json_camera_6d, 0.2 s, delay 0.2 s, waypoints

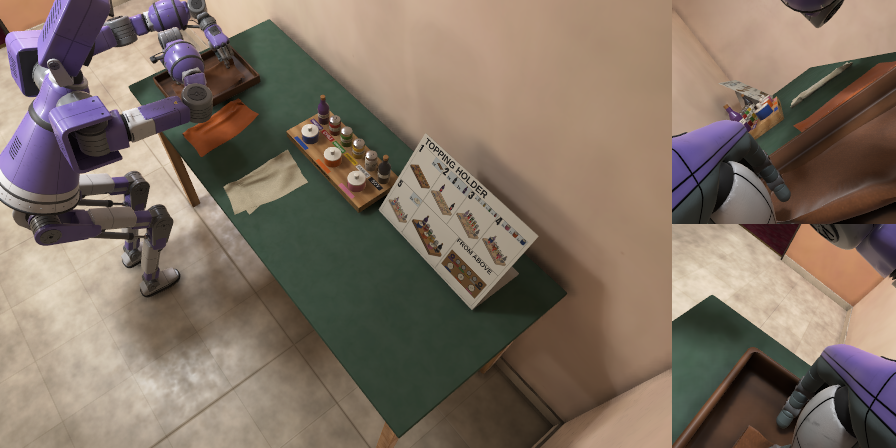R -598 -541 1914, 14 64 76, -59 -56 58, 10, tips 15 28 124, 15 63 126, 6 44 73, -10 41 63. L -419 -606 1942, 25 74 63, -55 -42 72, 14, tips 15 -26 124, 15 -66 125, 6 -43 73, -10 -40 64. Base. Camera 1367, -1 -52 -85
{"right": {"position": [-0.598, -0.541, 1.914], "rotation": [-0.792, 0.531, -0.302, -0.595, -0.558, 0.578], "gripper": 0.010, "thumb": [0.015, 0.028, 0.124], "index": [0.015, 0.063, 0.126], "middle": [0.006, 0.044, 0.073], "ring": [-0.010, 0.041, 0.063]}, "left": {"position": [-0.419, -0.606, 1.942], "rotation": [-0.796, 0.523, -0.304, -0.552, -0.423, 0.719], "gripper": 0.014, "thumb": [0.015, -0.026, 0.124], "index": [0.015, -0.066, 0.125], "middle": [0.006, -0.043, 0.073], "ring": [-0.010, -0.040, 0.064]}, "base": [0.000, 0.000, 0.000]}

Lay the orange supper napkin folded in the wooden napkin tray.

{"right": {"position": [-0.598, -0.541, 1.913], "rotation": [-0.792, 0.531, -0.302, -0.595, -0.558, 0.579], "gripper": 0.012, "thumb": [0.015, 0.028, 0.125], "index": [0.015, 0.066, 0.125], "middle": [0.006, 0.044, 0.073], "ring": [-0.010, 0.040, 0.066]}, "left": {"position": [-0.421, -0.609, 1.943], "rotation": [-0.797, 0.524, -0.302, -0.552, -0.428, 0.715], "gripper": 0.016, "thumb": [0.015, -0.025, 0.124], "index": [0.015, -0.068, 0.125], "middle": [0.006, -0.043, 0.073], "ring": [-0.010, -0.040, 0.065]}, "base": [0.000, 0.000, 0.000]}
